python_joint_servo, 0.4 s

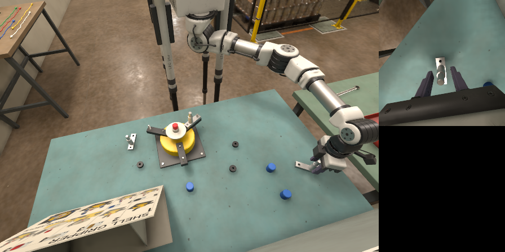R joints -52 88 89 56 93 90 116, 852 271 46, 0 1 -100, 87 -50 0, 42. Torso joints 644. Base. Camera 998 -224 679, -58 10 -81, 24 97 -5
arm.servo_j([-0.905, 1.538, 1.555, 0.981, 1.616, 1.566, 2.016])
arm.gripper.move(0.042)
torso.move(0.644)
base.move(0.000, 0.000, 0.000)

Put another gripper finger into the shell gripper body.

arm.servo_j([-0.904, 1.523, 1.564, 0.979, 1.623, 1.550, 2.017])
arm.gripper.move(0.002)
